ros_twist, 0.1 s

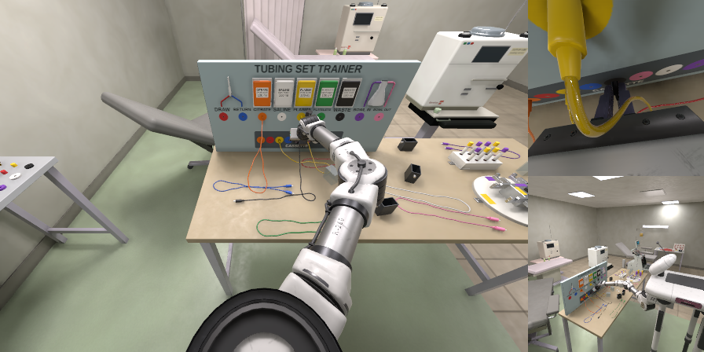R 1033 -168 87, 66 1 -75, 0 -100 -1, 11. Base. Head 0 45. Camera 249 0 625, 71 0 -71, 0 -100 0

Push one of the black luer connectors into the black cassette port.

twist: {linear: {x: 0.022, y: 0.001, z: 0.001}, angular: {x: 0.00, y: 0.00, z: 0.00}}
gripper: {position: 0.000}
cmd_vel: {linear: {x: 0.000, y: 0.000}, angular: {z: 0.00}}
head: {pan: 0.00, tilt: 0.00}
